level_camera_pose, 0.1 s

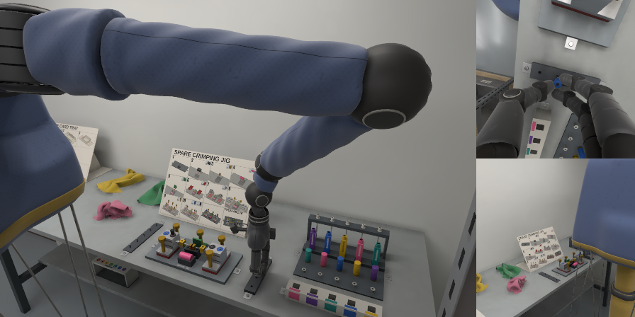R 47 689 764, 0 100 0, 24 0 97, 0, tips 0 -13 176, 15 16 179, -15 3 175. Base. Camera 1543, -1 38 92, 100 3 0
R512672441500600500524500597000t500500500i500500500m500500500 B500500500

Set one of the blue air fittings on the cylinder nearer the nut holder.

R508663443500600500511500599000t500509496i500486495m500499499
